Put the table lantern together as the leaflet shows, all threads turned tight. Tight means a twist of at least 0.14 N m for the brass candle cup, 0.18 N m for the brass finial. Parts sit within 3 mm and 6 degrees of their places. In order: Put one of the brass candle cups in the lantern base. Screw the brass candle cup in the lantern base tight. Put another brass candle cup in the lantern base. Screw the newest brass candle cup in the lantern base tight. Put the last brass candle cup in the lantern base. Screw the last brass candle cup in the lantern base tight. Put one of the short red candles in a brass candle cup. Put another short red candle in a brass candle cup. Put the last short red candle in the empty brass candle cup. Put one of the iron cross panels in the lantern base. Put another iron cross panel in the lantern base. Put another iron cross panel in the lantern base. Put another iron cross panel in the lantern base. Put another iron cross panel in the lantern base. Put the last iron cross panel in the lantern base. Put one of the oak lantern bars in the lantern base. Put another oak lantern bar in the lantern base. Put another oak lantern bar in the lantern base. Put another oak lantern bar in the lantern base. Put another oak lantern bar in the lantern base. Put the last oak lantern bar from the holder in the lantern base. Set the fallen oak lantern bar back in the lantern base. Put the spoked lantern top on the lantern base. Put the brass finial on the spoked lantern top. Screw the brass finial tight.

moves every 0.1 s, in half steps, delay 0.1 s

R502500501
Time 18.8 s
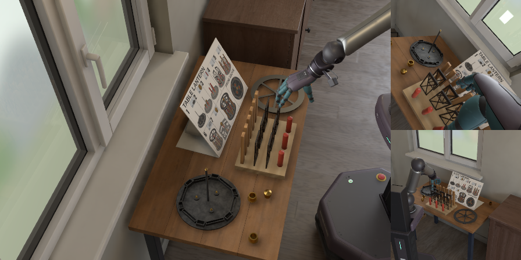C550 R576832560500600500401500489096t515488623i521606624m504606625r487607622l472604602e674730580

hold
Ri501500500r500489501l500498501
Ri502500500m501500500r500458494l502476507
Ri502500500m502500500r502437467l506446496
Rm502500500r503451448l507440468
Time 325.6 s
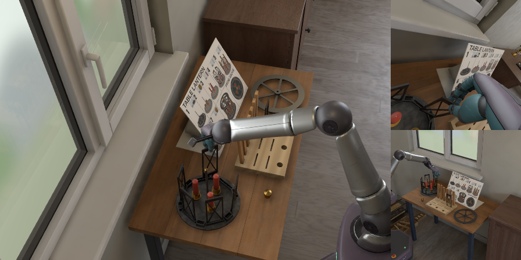C550 R493852525501600499468501595000t515538624i524553626m507554625r490543556l478542551e585761477

R466522506
hold
hold
hold
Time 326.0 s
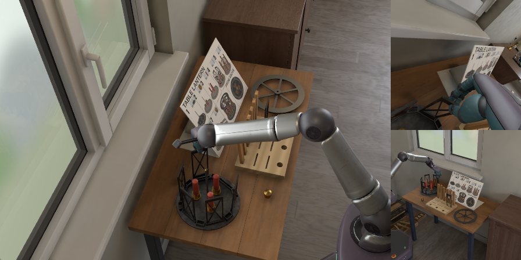C550 R486855526501600500476500597000t515538624i524553626m507554625r490543556l478542551e575768478

hold
hold
hold
R504498501
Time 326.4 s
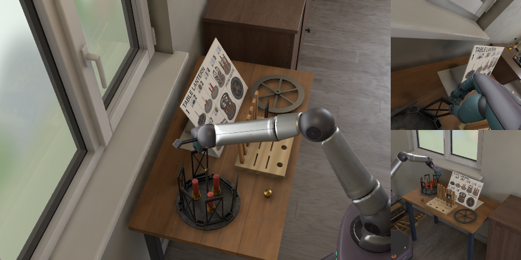C550 R486855527500600500475500597000t515538624i524553626m507554625r490543556l478542551e574768478

hold
hold
hold
R501500498500502500500
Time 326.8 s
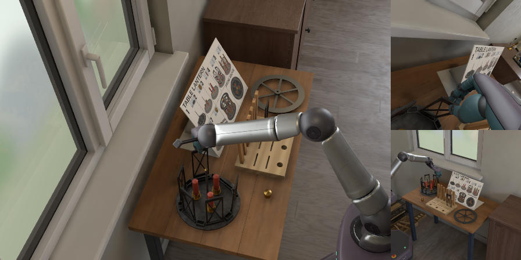C550 R487856527500600500475500597000t515538624i524553626m507554625r490543556l478542551e575768478

R501504498501504498500
R500506496501506498500t503514495
R501508496501506498500
R500506496501506498500
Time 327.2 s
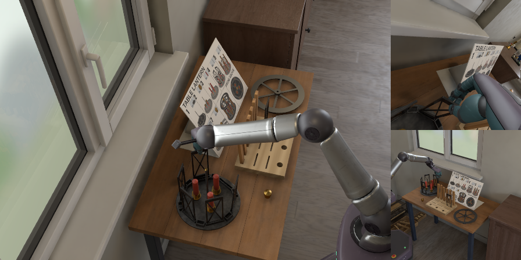C550 R486857526501600500478500597000t515538624i524553626m507554625r490543556l478542551e574769478

R501506498501506498500
R501504498
hold
hold
